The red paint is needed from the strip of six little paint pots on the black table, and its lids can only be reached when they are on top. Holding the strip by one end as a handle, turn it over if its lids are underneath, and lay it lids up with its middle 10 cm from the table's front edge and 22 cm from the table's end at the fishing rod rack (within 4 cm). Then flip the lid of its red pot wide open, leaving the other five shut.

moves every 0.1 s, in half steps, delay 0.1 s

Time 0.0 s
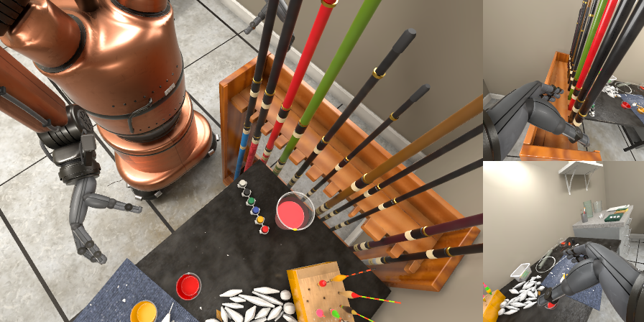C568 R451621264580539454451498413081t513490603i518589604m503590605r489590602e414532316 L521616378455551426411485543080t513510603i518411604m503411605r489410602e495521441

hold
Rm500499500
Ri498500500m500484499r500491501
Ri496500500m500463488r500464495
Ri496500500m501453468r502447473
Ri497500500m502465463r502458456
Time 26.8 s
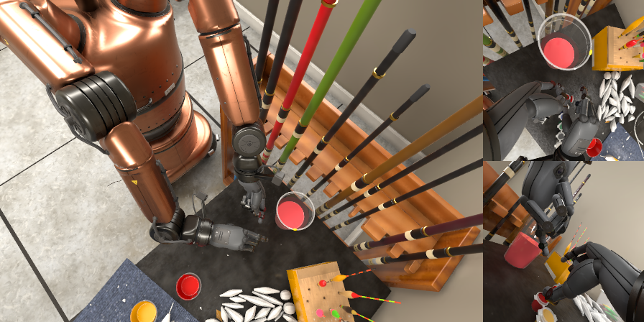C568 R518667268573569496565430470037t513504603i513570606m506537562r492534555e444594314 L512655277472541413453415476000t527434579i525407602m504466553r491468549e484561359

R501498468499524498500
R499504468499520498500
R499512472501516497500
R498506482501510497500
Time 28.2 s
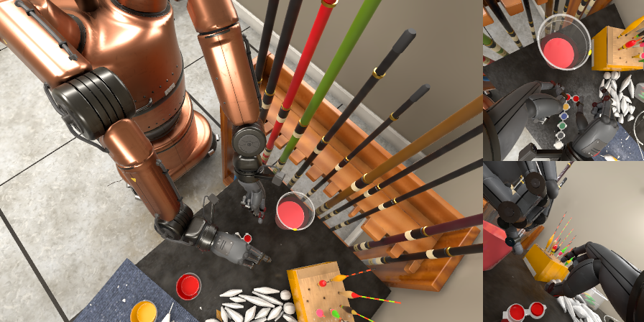C568 R519664258572567480555428457032t513509604i513570606m506537562r492534555e444592314 L512655277472541413453415475000t527434579i525407602m504466553r491468549e484561359

hold
hold
hold
R483484506t500491500i500509500e506474506 L485484502
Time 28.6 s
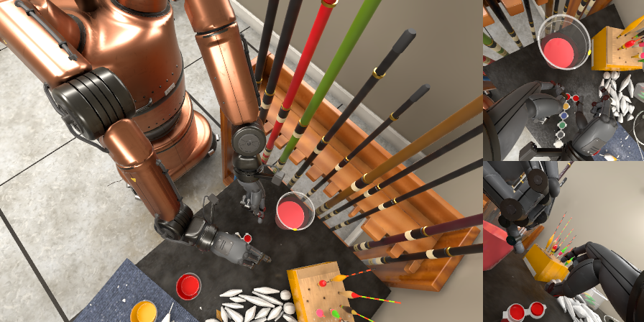C568 R519664258572567480555428457032t513509604i513570606m506537562r492534555e444592314 L511655277473541413453415475000t527434579i525407602m504466553r491468549e483560358

R463466512t500489500i500511500 L470466505
R449450516 L456452505
R438444518 L447446505
R436444519 L447444505
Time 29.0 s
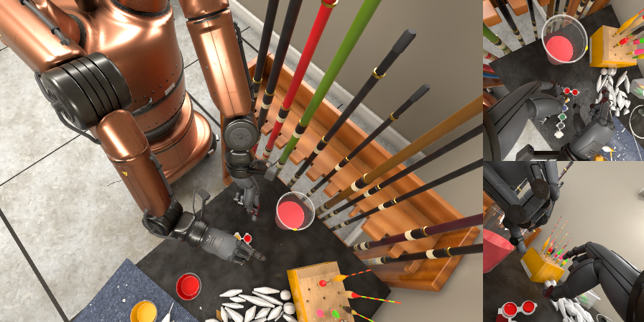C568 R511657260572567480555428457046t513500604i513580606m506537562r492534555e445582314 L506649278473541413453415475000t527434579i525407602m504466553r491468549e480554360

R441448519 L451446505
R451456517 L458456505
R461464510 L467466504
R480480506500500500500 L482480502
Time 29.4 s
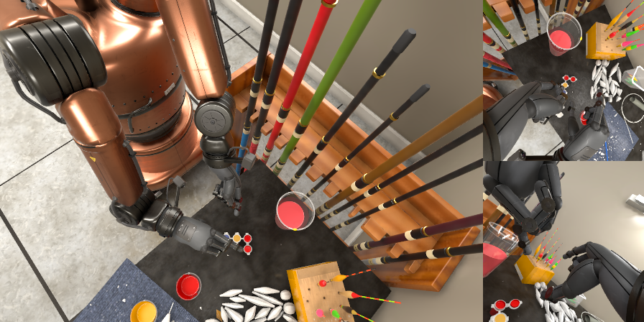C568 R499646264572567480555428457048t513498604i513581606m506537562r492534555e442567314 L495637279473541413453415475000t527434579i525407602m504466553r491468549e471543362

R494494502
hold
hold
hold
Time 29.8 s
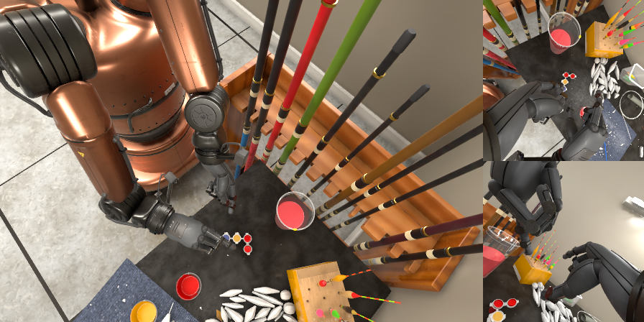C568 R496644264572567480555428457048t513498604i513581606m506537562r492534555e441564314 L493635279473541413453415475000t527434579i525407602m504466553r491468549e468541363

hold
hold
hold
hold
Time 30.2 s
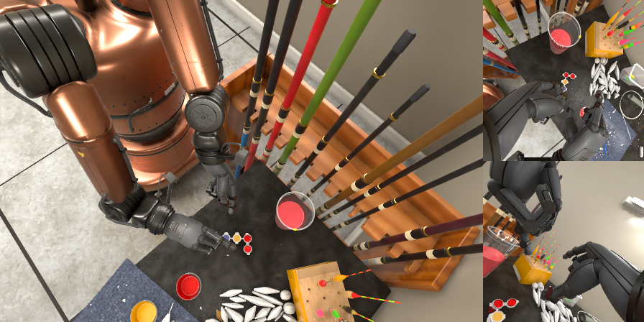C568 R496644264572567480555428457048t513498604i513581606m506537562r492534555e441564314 L493635279473541413453415475000t527434579i525407602m504466553r491468549e468541363

hold
hold
hold
hold
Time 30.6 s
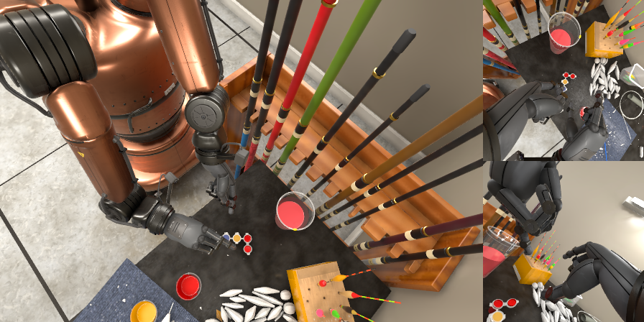C568 R496644264572567480555428457048t513498604i513581606m506537562r492534555e441564314 L493635279473541413453415475000t527434579i525407602m504466553r491468549e468541363

done
